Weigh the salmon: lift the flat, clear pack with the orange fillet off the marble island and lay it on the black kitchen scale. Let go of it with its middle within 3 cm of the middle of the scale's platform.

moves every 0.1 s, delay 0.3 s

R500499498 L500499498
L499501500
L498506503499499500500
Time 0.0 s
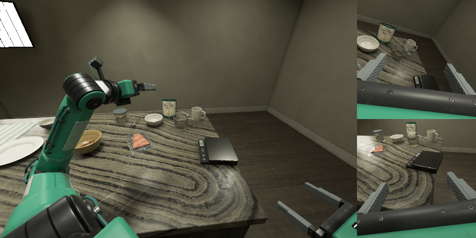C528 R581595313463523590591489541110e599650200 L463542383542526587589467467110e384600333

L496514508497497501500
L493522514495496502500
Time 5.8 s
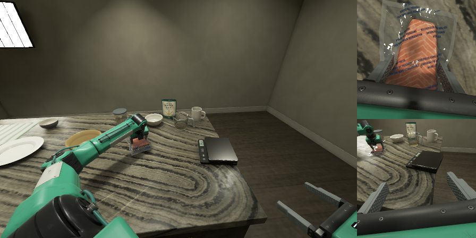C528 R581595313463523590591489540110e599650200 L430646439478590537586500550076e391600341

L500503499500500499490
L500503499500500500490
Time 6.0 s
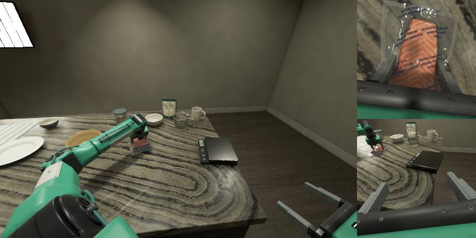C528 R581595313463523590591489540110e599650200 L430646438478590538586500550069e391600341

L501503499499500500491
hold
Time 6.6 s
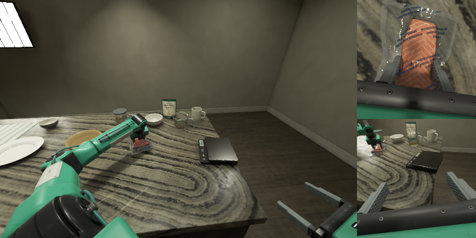C528 R581595313463523590591489540110e599650200 L430646439478590538587500550056e391600341

hold
L500500498
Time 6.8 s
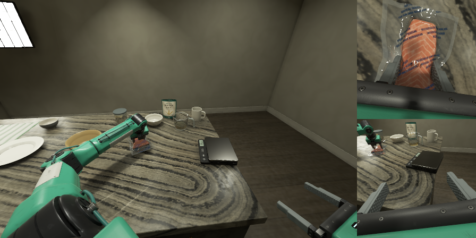C528 R581595313463523590591489540110e599650200 L430646439478590538587500550056e391600341

L500495498
L501486498
L503476498
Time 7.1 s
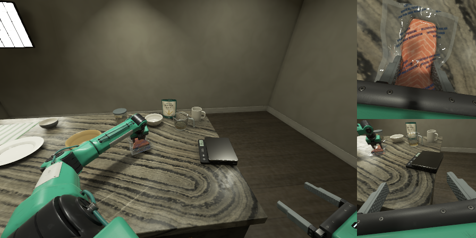C528 R581595313463523590591489540110e599650200 L430646439478590538587500550056e391600341

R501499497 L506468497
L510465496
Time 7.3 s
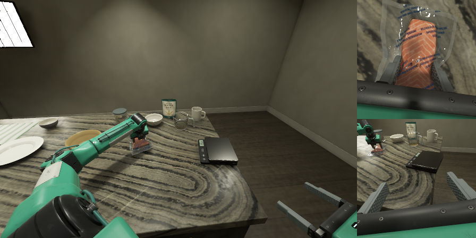C528 R581595313463523590591489541110e599650199 L431645438478590537587500550056e391600340

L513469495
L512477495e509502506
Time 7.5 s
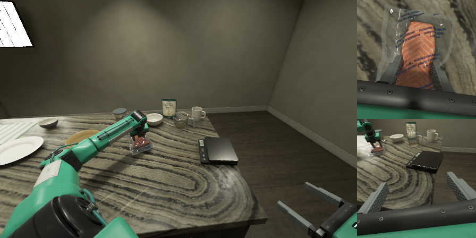C529 R581595313463523590591489541110e599650199 L431640438478590537587500550059e391598341

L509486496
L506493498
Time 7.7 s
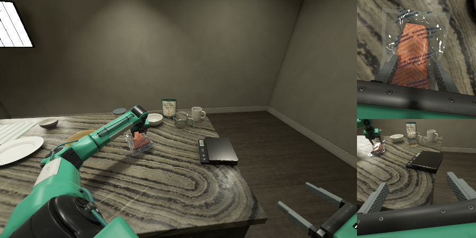C528 R581595313463523590591489540110e599650199 L434632437478590537587500550067e391596342

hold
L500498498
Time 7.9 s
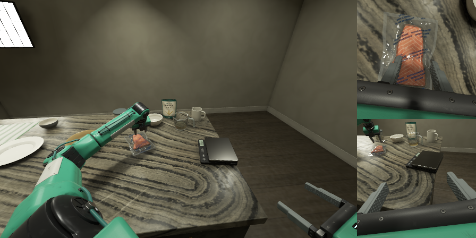C528 R581595313463523590591489540110e599650199 L436628437478590537587500550053e392596343

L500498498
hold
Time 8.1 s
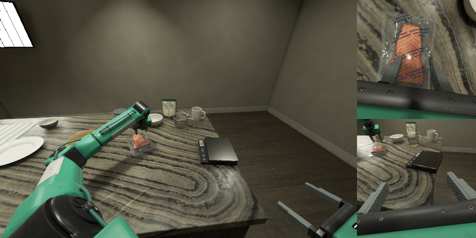C528 R581596313463523590591489540110e599650199 L438627437478590537587500550053e393597344

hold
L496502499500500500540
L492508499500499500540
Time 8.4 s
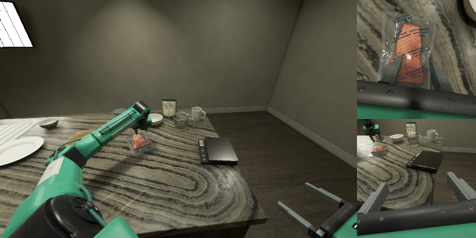C528 R581595313463523590591489540110e599650199 L437627437478590537587500550053e394597344

L488518499501498500540
L486528500501497500536
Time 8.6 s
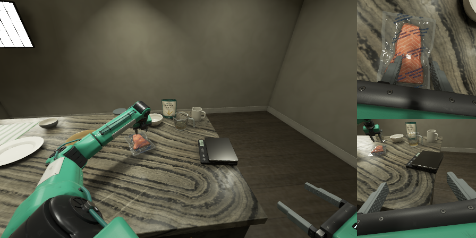C528 R581595313463523590591489540110e599650199 L438627437478590537587500550053e394597344

L489532500500497500500
L494531499500498500500
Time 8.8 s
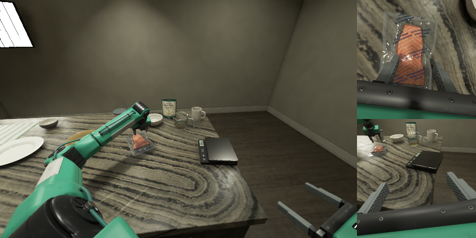C528 R581596313463523590591489540110e599650199 L436629437478590537586500550074e393597343

L498523498
L499514498
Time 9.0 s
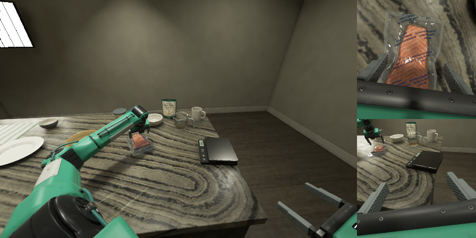C528 R581595313463523590591489541110e599650199 L433636437477590537585500552110e391598342

L500505499
L500501498
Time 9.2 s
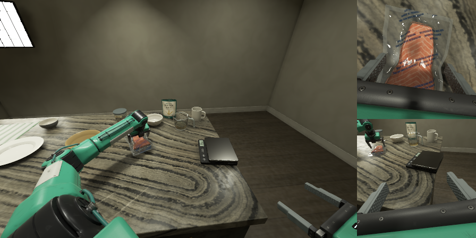C528 R581596313463523590591489541110e599650199 L431643437477590536584500554110e391600341

hold
hold
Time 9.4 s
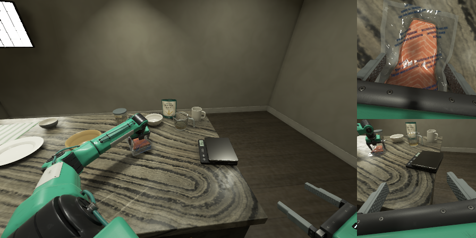C528 R581596313463523590591489541110e599650199 L431646437477590536584500554110e391601340

L500503499
L500504499500500500490
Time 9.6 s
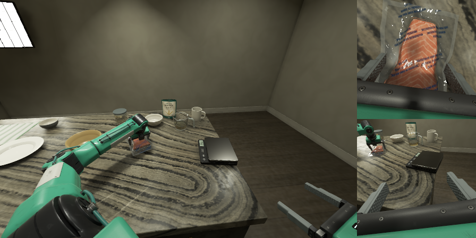C528 R581596313463523590591489540110e599650199 L431646437476590537584500554110e391601340

L500504499500500500490
L500504499500500499490
L500504499500500499490
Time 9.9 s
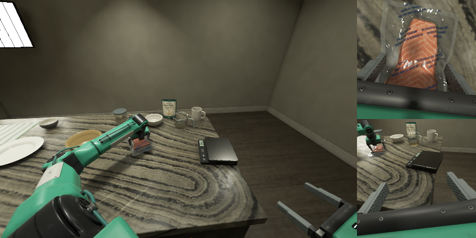C528 R581596313463523590591489540110e599650200 L431647437476590537584500554110e391601341

L500504499500500500490
L500504499500500500490
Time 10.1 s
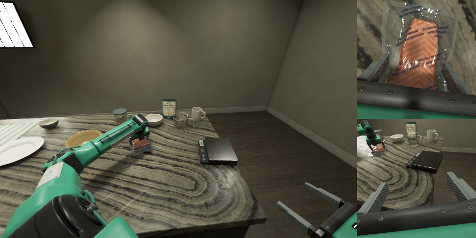C528 R581596313463523590591489540110e599651200 L431647438476590537584500554100e391601341

L500504499500500499490
L500504498499500499490
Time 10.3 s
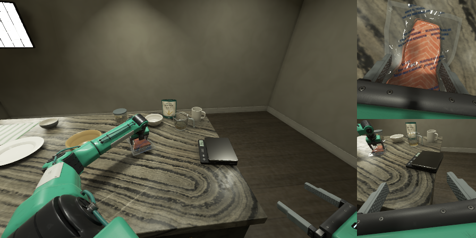C528 R581596313463523590591489540110e599651200 L431647438476590537584500554091e391601341

L500504498499500500490
L500504498500500500490
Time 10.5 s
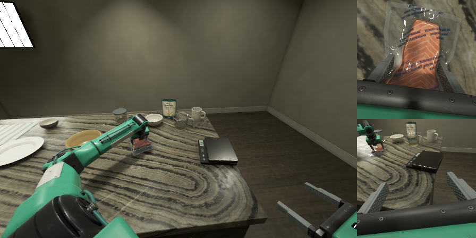C528 R581596313463523590591489540110e599651200 L431647438476590537584500554082e391601341

L500504498500500500490
L499504498499500500490
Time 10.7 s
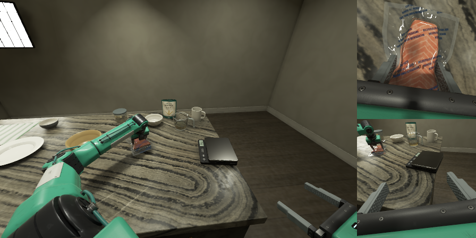C528 R581596313463523590591489540110e599651200 L431647438476590537584500554073e391601341

L499504498499500500490
hold
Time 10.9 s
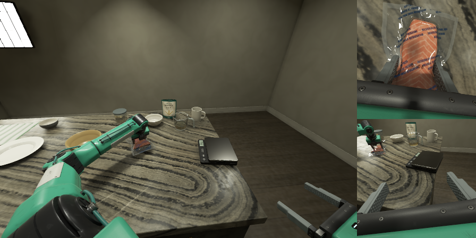C528 R581596313463523590591489540110e599650200 L431646438476590537584500554065e391601341

hold
hold
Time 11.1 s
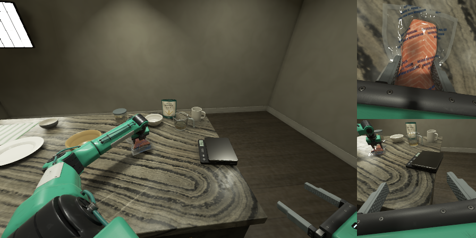C528 R581596313463523590591489541110e599650200 L431646438476590537584500554058e391601341

L499504498499500500496
hold
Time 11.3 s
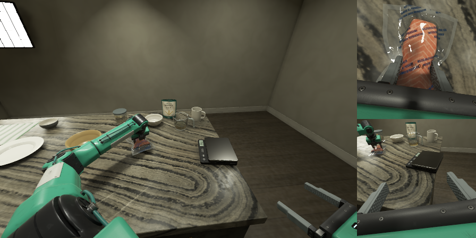C528 R581596313463523590591489541110e599650200 L431646438477590537584500554053e391601341

L499501498
L500496498
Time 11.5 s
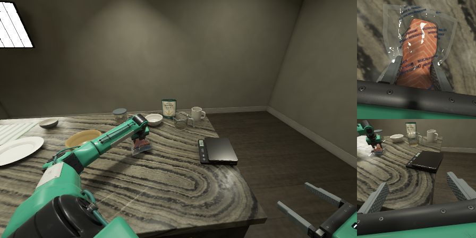C528 R581596313463523590591489541110e599650200 L431646438476590537584500554052e391601341

L501487498
L502477497
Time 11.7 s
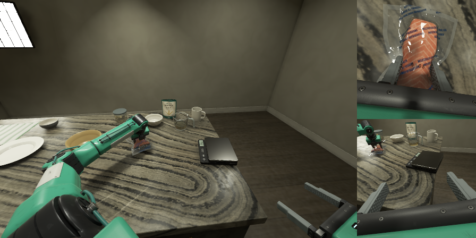C528 R581596313463523590591489540110e599651200 L431646438477590537584500554051e391601341

L507468496
L510464496
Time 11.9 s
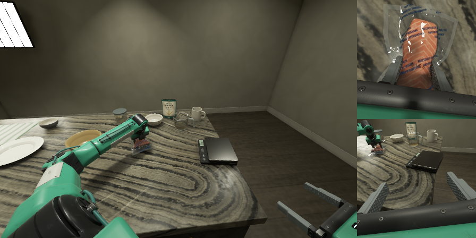C528 R581596313463523590591489540110e599650199 L431646437477590536584500554051e391601340

L512468496
L512475496
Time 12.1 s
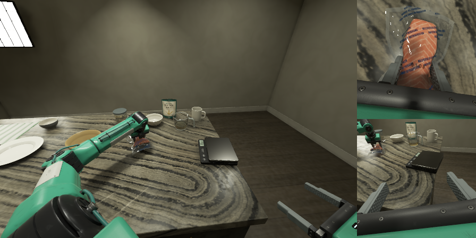C529 R581595313463523590591489540110e599650199 L432642437477590536584500554051e391599341

L510484496
L507490497
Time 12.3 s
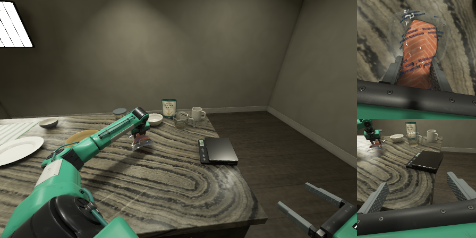C528 R581595313463523590591489540110e599650199 L434635437477590536584500554051e392597342

hold
L501497498
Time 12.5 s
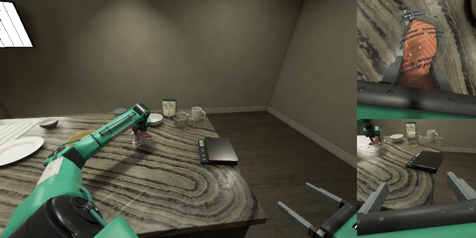C528 R581595313463523590591489540110e599650199 L436629436476590536584500554051e393597344

hold
hold
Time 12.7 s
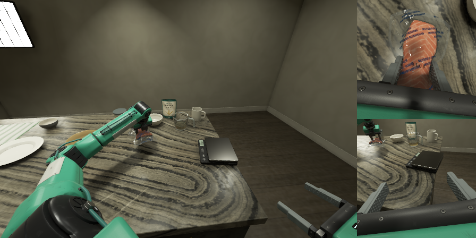C528 R581596313463523590591489540110e599650199 L438627436476590536584500554051e394597344

L500498498
hold
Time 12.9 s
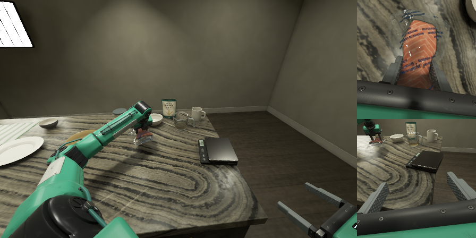C528 R581595313463523590591489540110e599650199 L438627436476590536584500554051e394597345

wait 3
L503495498500501500500
L508493497
L517490495501503500500e511507505
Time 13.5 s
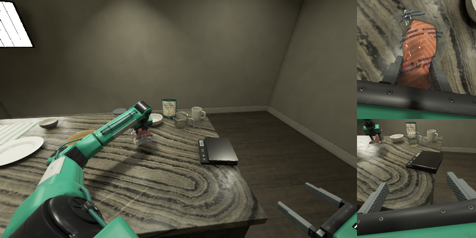C528 R581595313463523590591489540110e599650199 L438627436477590536584500554051e394597345

L525487493501505500500
L535486491500507500500
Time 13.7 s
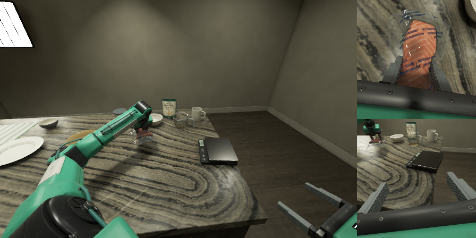C528 R581595313463523590591489540110e599650199 L439626436477590536585500553051e394597345

L542486490500509500500
L548487489500510500500
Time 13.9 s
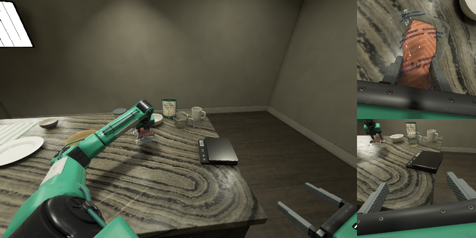C528 R581596313463523590591489540110e599650199 L444625435478590537586500551051e396598345

L552488489500512500500
L553490489501513500500
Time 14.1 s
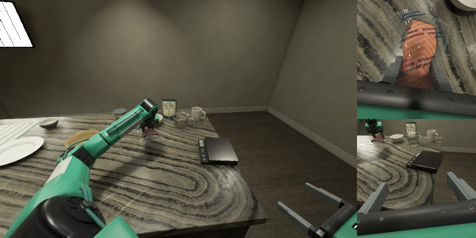C528 R581596313463523590591489540110e599650199 L452622433480590538589500546051e400599347

L553492488501514500500
L554493487500515499500
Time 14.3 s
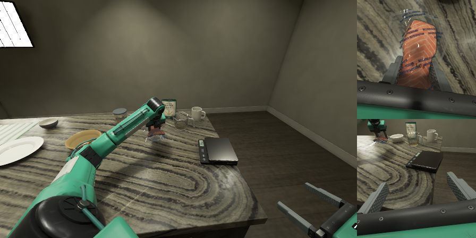C528 R581596313463523590591489540110e599650199 L463619431483590540592500538051e405601350

L554494488500515499500
L554495488500515500500e536508509
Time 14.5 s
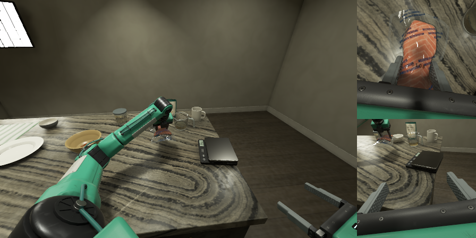C528 R581596313463523590591489540110e599650199 L475618429487590542596500529051e411602353

L554497488501515500500
L555498488501515500500
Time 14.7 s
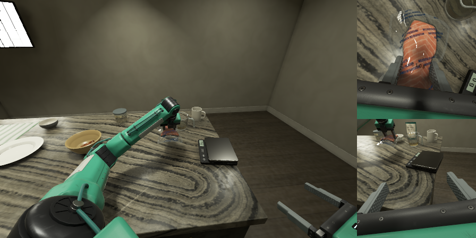C528 R581596313463523590591489540110e599650199 L487617426493590543598500517051e418604355

L554498488500515500500
L554500487500514499500
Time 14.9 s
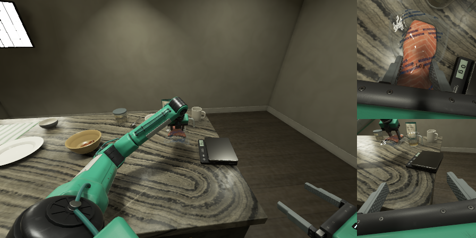C528 R581595313463523590591489540110e599650199 L499616424498590544600500506051e425605357

L553502487500513499500
L553503487501513500500
